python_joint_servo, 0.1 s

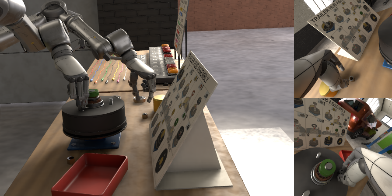R joints 121 38 -99 118 97 -94 151, 564 -44 143, 0 0 -100, 58 -82 0, 6, tips 16 35 134, 17 68 135, 6 47 79, -11 44 71. L joints 101 61 -104 99 85 -35 36, 749 189 78, 0 -1 -100, -87 49 0, 17, tips 15 -27 134, 16 -74 135, 7 -47 80, -11 -43 71. Torso joints 544. Base. Camera 789 -1104 487, -2 95 -30, 100 1 -4
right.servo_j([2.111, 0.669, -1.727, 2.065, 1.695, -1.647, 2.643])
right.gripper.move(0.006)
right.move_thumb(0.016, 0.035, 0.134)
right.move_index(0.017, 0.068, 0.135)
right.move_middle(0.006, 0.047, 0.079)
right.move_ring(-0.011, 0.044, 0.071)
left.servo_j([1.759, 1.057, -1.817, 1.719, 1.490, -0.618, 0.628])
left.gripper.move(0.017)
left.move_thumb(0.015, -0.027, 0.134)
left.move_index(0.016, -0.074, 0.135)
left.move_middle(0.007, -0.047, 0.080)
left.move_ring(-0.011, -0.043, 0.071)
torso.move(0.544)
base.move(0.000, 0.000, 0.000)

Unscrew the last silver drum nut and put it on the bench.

right.servo_j([2.055, 0.809, -1.714, 2.238, 1.390, -1.485, 2.283])
right.gripper.move(0.000)
right.move_thumb(0.016, 0.045, 0.131)
right.move_index(0.019, 0.055, 0.131)
right.move_middle(0.007, 0.047, 0.075)
right.move_ring(-0.011, 0.044, 0.068)
